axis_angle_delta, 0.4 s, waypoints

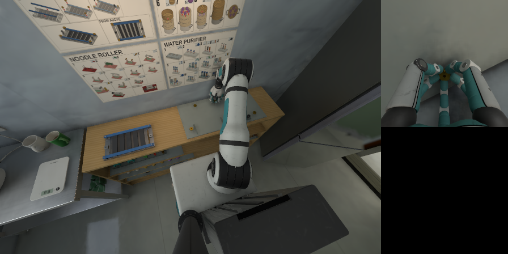R 654 -252 823, 0 0 -100, 100 0 0, 21, tips 0 -18 142, 16 -6 142, 12 15 143, -12 15 143, -17 -7 143. Base. Camera 8 165 1631, 49 -15 -86, -30 -96 0

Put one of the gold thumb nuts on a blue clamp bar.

position: 0.2 -0.2 0.0; gripper: 0.7; thumb: 0.0 0.2 -0.1; index: -0.8 0.4 -0.5; middle: -0.7 -0.7 -0.5; ring: 0.6 -0.7 -0.5; little: 0.9 0.5 -0.5
base: 0.0 0.0 0.0
